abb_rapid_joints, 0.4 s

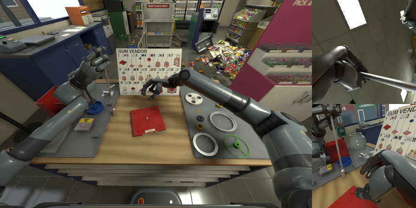R joints 54 49 -47 102 107 -47 19, 552 47 127, -44 62 -65, 75 65 11, 34, tips 17 22 123, 26 72 125, 6 72 125, -13 40 67. L joints 9 61 -14 112 18 38 1, 581 208 298, 86 -50 12, 42 54 -73, 0, tips 12 -46 121, 23 -43 121, 6 -56 127, -16 -89 121. Torso joints 620. Base. Head 0 46. Camera 131 0 496, 70 0 -72, 0 -100 0
T_ROB_R: MoveAbsJ [54.5,48.7,-46.6,102.0,107.5,-47.1,18.8], vmax, fine, tool0;
T_ROB_R: g_MoveTo 33.6;
T_ROB_R: Set_thumb [17.1,22.1,123.3];
T_ROB_R: Set_index [25.8,72.3,124.5];
T_ROB_R: Set_middle [5.6,72.1,124.6];
T_ROB_R: Set_ring [-13.1,40.4,66.7];
T_ROB_L: MoveAbsJ [9.0,60.9,-14.2,111.7,18.3,38.4,1.0], vmax, fine, tool0;
T_ROB_L: g_MoveTo 0.0;
T_ROB_L: Set_thumb [12.0,-46.4,120.6];
T_ROB_L: Set_index [23.2,-43.4,121.3];
T_ROB_L: Set_middle [5.6,-55.7,126.6];
T_ROB_L: Set_ring [-16.3,-88.8,121.3];
Set_torso [619.8];
Set_base [0.0,0.0,0.0];
Set_head [0.0,45.9];

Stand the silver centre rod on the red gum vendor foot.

T_ROB_R: MoveAbsJ [59.3,36.0,-55.2,93.1,100.9,-39.9,33.1], vmax, fine, tool0;
T_ROB_R: g_MoveTo 34.1;
T_ROB_R: Set_thumb [17.1,21.3,123.3];
T_ROB_R: Set_index [25.8,72.5,124.5];
T_ROB_R: Set_middle [5.6,72.2,124.8];
T_ROB_R: Set_ring [-13.1,40.3,67.0];
T_ROB_L: MoveAbsJ [8.9,60.9,-14.2,111.7,18.3,38.5,1.0], vmax, fine, tool0;
T_ROB_L: Set_thumb [17.8,-46.8,120.9];
T_ROB_L: Set_index [23.1,-46.6,122.7];
T_ROB_L: Set_middle [5.6,-48.4,123.0];
T_ROB_L: Set_ring [-16.5,-88.6,121.4];
